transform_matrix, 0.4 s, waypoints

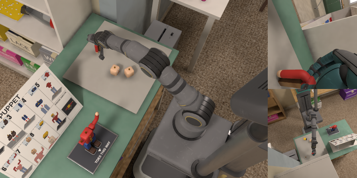R 639 -178 85, 1 -44 -90, 100 2 0, 16, tips 13 26 104, 17 54 105, 4 54 105. Base. Camera 124 475 1198, 18 -41 -89, -88 -47 3
matrix: -0.019 1.000 0.007 0.639 0.899 0.020 -0.436 -0.178 -0.437 -0.002 -0.900 0.085; gripper: 0.016; thumb: 0.013 0.026 0.104; index: 0.017 0.054 0.105; middle: 0.004 0.054 0.105
base: 0.000 0.000 0.000

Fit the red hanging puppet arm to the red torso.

matrix: -0.018 1.000 0.007 0.634 0.899 0.020 -0.437 -0.155 -0.437 -0.001 -0.900 0.110; gripper: 0.000; thumb: 0.014 0.043 0.097; index: 0.017 0.040 0.100; middle: 0.004 0.048 0.102
